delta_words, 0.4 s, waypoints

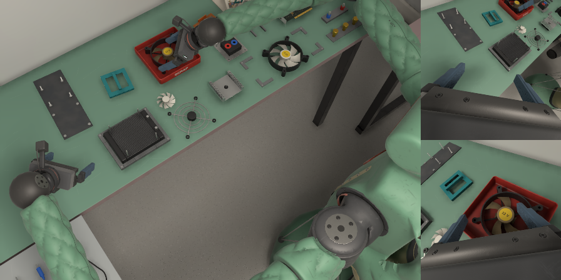R -121 1276 990, -72 69 11, 15 0 99, 110. L -356 1169 535, 18 71 68, 97 0 -26, 110. Base. Camera 2127, 2 89 46, 100 -2 0

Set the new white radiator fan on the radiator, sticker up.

R right 65 up 35 away 4 tipright 1 close 52 L right 0 B500500500
